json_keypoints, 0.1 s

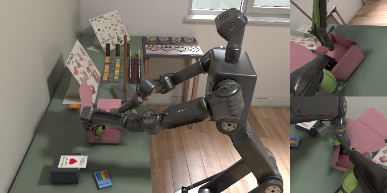R 466 85 901, -10 11 -99, 99 -8 -11, 96, tips 15 -37 106, 21 130 107, 4 131 108, -12 131 105, -31 125 84. L 606 90 814, 6 -2 -100, 11 99 -1, 33, tips 14 -23 124, 21 -71 125, 4 -70 125, -12 -71 121, -27 -73 109. Base. Camera 263 1307 1755, 9 -87 -49, -99 -12 4
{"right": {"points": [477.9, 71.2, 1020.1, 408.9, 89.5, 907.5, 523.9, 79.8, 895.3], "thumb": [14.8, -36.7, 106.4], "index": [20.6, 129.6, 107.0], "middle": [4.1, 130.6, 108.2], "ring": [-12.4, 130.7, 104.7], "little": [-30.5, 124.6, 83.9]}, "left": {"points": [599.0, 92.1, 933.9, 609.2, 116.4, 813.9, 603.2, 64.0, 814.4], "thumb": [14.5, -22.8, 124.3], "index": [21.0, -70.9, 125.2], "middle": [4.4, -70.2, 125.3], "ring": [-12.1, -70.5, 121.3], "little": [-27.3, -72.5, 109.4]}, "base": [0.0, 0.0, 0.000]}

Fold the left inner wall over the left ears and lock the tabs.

{"right": {"points": [476.3, 66.7, 1019.8, 408.6, 87.1, 906.9, 523.6, 76.6, 895.6], "thumb": [14.7, -36.8, 106.3], "index": [19.8, 130.2, 106.3], "middle": [4.7, 130.3, 108.5], "ring": [-12.3, 129.9, 104.5], "little": [-30.4, 124.6, 83.8]}, "left": {"points": [599.2, 91.8, 934.1, 608.5, 108.8, 814.1, 604.1, 71.0, 814.5], "thumb": [14.8, -25.7, 123.8], "index": [20.5, -67.1, 124.4], "middle": [4.4, -70.1, 125.3], "ring": [-12.0, -70.0, 121.5], "little": [-27.3, -72.7, 109.4]}, "base": [0.0, -0.1, 0.000]}
